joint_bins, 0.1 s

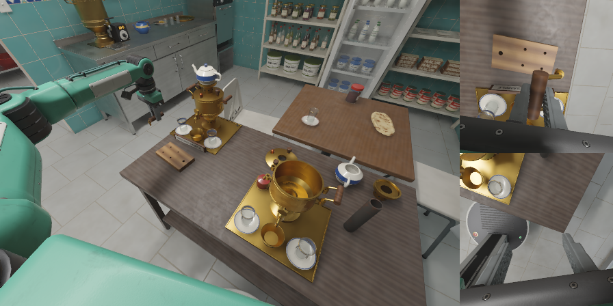R joints 138 77 -107 138 -61 102 48, 333 -325 1151, 0 0 -100, 25 -97 0, 70. L joints 88 54 -90 67 89 -88 -10, 688 501 967, 0 1 -100, 39 92 1, 19. Torso joints 635. Base. Head 15 46. Camera 132 20 1427, 67 18 -72, 26 -96 0

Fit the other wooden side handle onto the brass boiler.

128 128 128 128 128 128 128 163 128 128 128 128 128 128 128 18 128 128 128 136 128 128
